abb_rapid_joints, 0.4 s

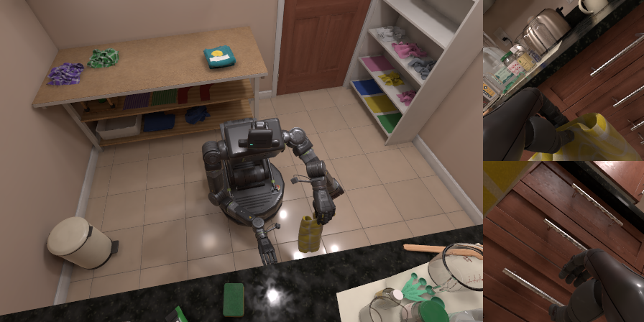R joints 38 5 -39 91 -85 -36 91, 674 -20 546, 87 5 -48, 48 2 88, 41, tips 15 19 125, 21 75 125, 4 75 125, -12 76 122, -28 77 109. L joints 86 24 -20 128 28 -115 34, 600 182 834, 37 -2 -93, -93 4 -37, 0, tips 16 -38 125, 19 -53 126, 4 -53 125, -12 -46 121, -28 -49 109. Torso joints 27. Base. Camera 973 -188 1863, -59 8 -80, 19 98 -4
T_ROB_R: MoveAbsJ [38.5,4.8,-39.5,90.7,-85.0,-36.4,91.1], vmax, fine, tool0;
T_ROB_R: g_MoveTo 41.5;
T_ROB_R: Set_thumb [15.0,18.6,124.6];
T_ROB_R: Set_index [20.9,75.2,124.9];
T_ROB_R: Set_middle [4.3,74.9,125.2];
T_ROB_R: Set_ring [-12.2,75.9,121.6];
T_ROB_R: Set_little [-27.8,77.5,109.2];
T_ROB_L: MoveAbsJ [86.1,24.5,-19.9,127.7,27.8,-115.0,33.7], vmax, fine, tool0;
T_ROB_L: g_MoveTo 0.1;
T_ROB_L: Set_thumb [16.2,-37.9,125.4];
T_ROB_L: Set_index [19.0,-52.9,126.2];
T_ROB_L: Set_middle [3.9,-53.0,125.2];
T_ROB_L: Set_ring [-12.2,-46.3,120.8];
T_ROB_L: Set_little [-27.8,-48.6,109.3];
Set_torso [26.5];
Set_base [0.0,0.0,0.0];

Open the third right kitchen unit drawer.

T_ROB_R: MoveAbsJ [38.4,4.2,-38.6,91.7,-85.6,-35.4,90.1], vmax, fine, tool0;
T_ROB_R: g_MoveTo 41.7;
T_ROB_R: Set_thumb [15.0,18.5,124.6];
T_ROB_R: Set_index [20.9,75.9,125.3];
T_ROB_R: Set_middle [4.2,75.3,125.3];
T_ROB_R: Set_ring [-12.2,75.7,121.6];
T_ROB_R: Set_little [-27.7,77.2,109.2];
T_ROB_L: MoveAbsJ [88.2,25.4,-20.7,127.9,29.1,-115.5,34.9], vmax, fine, tool0;
T_ROB_L: Set_thumb [17.8,-64.0,114.6];
T_ROB_L: Set_index [19.4,-37.6,120.5];
T_ROB_L: Set_middle [4.4,-46.9,122.1];
T_ROB_L: Set_ring [-12.3,-46.5,120.9];
Set_torso [23.6];
